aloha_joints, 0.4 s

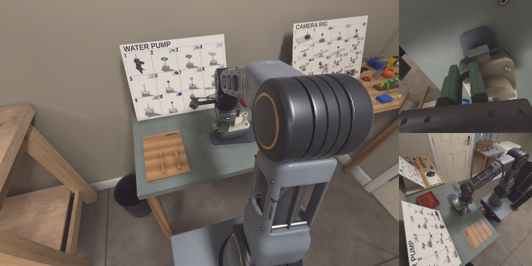R joints 7 9 113 0 58 93, 446 -46 97, 0 0 -100, 98 -17 0, 15. Torso joints 424. Base. Head -14 49. Camera 16 147 590, 64 -16 -75, -25 -97 0
[0.120, 0.156, 1.971, 0.002, 1.016, 1.625, 0.16, 0.424, 0.000, 0.000, 0.000, -0.249, 0.848]

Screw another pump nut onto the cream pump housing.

[0.134, 0.120, 2.016, 0.000, 1.007, 0.633, 0.16, 0.424, 0.000, 0.000, 0.000, -0.249, 0.848]
